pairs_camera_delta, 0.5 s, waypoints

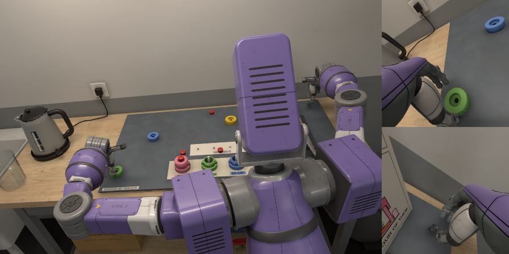R 579 -138 1389, 13 79 59, 13 -61 78, 24, tips 15 27 124, 24 66 126, 6 66 125, -10 40 66. L -323 163 1187, 12 79 60, 38 52 -76, 62, tips 15 -8 125, 24 -85 125, 6 -85 125, -10 -40 66. Base. Camera 855, -12 -79 -59

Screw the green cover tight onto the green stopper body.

R: position x=+0 y=+0 z=+0 rotation rx=+0.0 ry=-0.3 rz=+0.4 grip=+1 thumb thumb_x=+0 thumb_y=+0 thumb_z=+0 middle middle_x=+0 middle_y=+0 middle_z=+0 ring ring_x=+0 ring_y=+0 ring_z=-1 | L: position x=+11 y=+16 z=+16 rotation rx=+0.0 ry=+0.0 rz=+0.0 grip=-16 thumb thumb_x=+0 thumb_y=-9 thumb_z=+0 index index_x=+0 index_y=+10 index_z=+0 middle middle_x=+0 middle_y=+10 middle_z=+0 ring ring_x=+0 ring_y=+0 ring_z=+0 | base forward=+0 left=+0 turn_left=+0.0
